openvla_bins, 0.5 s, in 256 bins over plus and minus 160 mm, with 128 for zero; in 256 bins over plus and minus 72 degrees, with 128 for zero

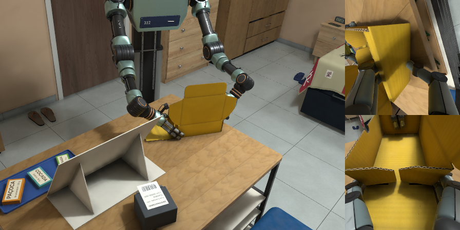R 8 57 1597, 70 40 59, 35 53 -77, 126, tips 0 -91 136, 12 75 145, -12 72 146. L 215 19 1668, -61 78 13, 72 49 49, 17, tips 0 16 142, 12 -19 146, -12 -18 147. Base. Camera 955, 7 -83 -56

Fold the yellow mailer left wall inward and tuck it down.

128 128 128 128 128 128 255 128 128 128 128 129 127 128 128 128 128 128 128 128 128 128 72 128 132 130 128 125 129 128 129 129 128 128 128
